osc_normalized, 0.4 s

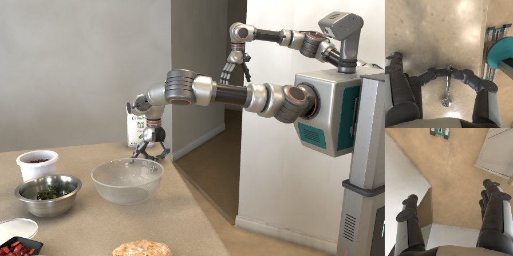R 648 19 259, 0 0 -100, 0 100 0, 126, tips 0 -75 145, 23 74 147, 0 74 147, -23 74 147. L 513 543 8, 2 0 -100, -51 -86 -1, 3, tips 0 13 129, 23 -91 138, 0 -8 130, -23 -91 138. Base. Camera -909 1290 652, 80 -52 -30, -55 -84 0

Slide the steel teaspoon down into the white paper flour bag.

[0.000, 0.000, 0.000, 0.000, 0.000, 0.000, -1.00, 0.000, 0.000, 0.000, 0.000, 0.000, 0.000, 0.000, 0.000, 0.000, 0.000, 0.000, 0.000, -0.016, 0.010, 0.203, -0.094, -0.141, 0.001, 0.97, 0.000, 0.008, -0.002, 0.000, -0.027, -0.019, 0.000, -0.007, 0.007, 0.000, -0.032, -0.023, 0.000, 0.000, 0.000]
